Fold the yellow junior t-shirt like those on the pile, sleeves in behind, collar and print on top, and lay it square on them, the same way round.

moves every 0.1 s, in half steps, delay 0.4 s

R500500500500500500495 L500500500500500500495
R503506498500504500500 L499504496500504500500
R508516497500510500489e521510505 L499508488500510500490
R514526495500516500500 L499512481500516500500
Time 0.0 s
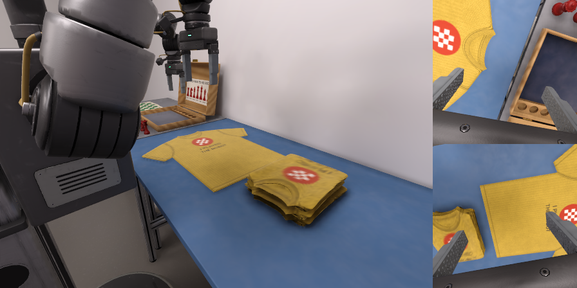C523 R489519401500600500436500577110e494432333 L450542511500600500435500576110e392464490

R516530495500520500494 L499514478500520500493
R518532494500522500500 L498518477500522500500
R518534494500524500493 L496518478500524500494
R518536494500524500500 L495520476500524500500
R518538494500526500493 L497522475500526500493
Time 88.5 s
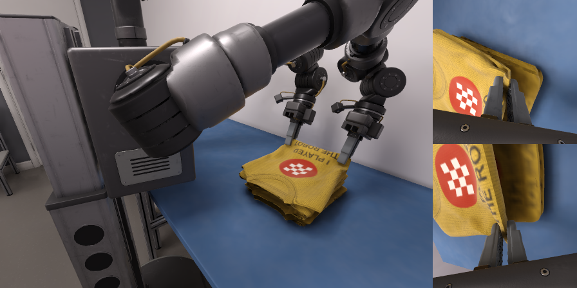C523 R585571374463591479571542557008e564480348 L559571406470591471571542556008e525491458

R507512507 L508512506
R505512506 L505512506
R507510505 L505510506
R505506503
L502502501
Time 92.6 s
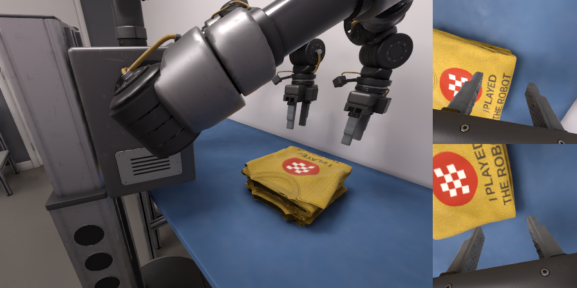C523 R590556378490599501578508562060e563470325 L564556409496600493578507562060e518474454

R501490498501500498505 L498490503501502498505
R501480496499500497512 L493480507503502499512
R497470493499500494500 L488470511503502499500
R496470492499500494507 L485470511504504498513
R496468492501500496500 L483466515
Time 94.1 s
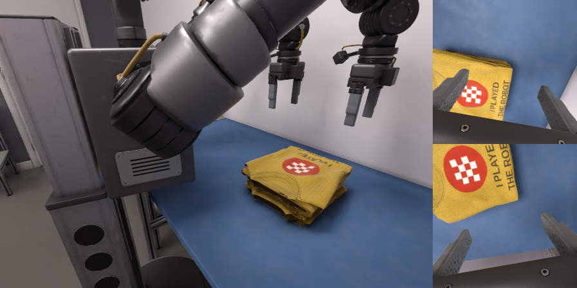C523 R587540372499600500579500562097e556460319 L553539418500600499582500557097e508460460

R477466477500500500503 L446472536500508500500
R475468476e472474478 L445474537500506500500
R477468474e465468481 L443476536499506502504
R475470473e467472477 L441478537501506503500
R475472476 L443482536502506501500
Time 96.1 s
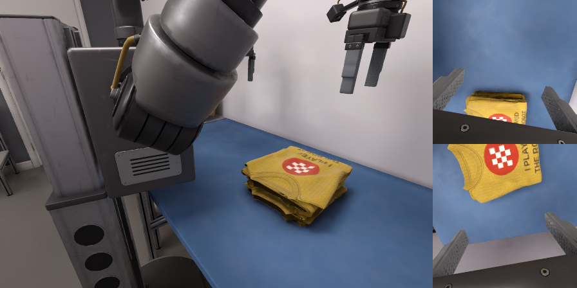C523 R572519356500600500579500562107e540446301 L517524441500600500591500542109e477448490

hold
hold
hold
hold
hold
hold
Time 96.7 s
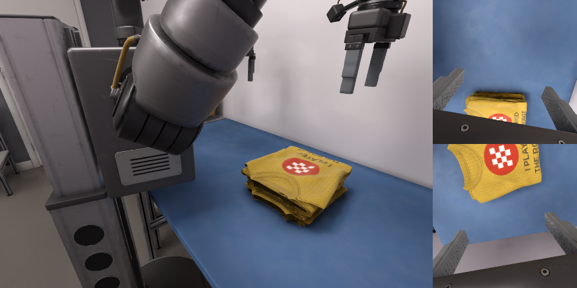C523 R572519356500600500579500562107e540446301 L517524441500600500591500542109e477448490

hold
hold
hold
hold
hold
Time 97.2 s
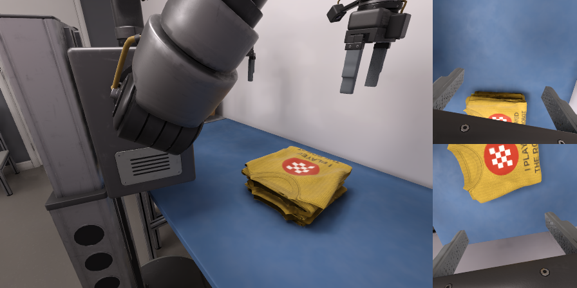C523 R572519356500600500579500562107e540446301 L517524441500600500591500542109e477448490

done
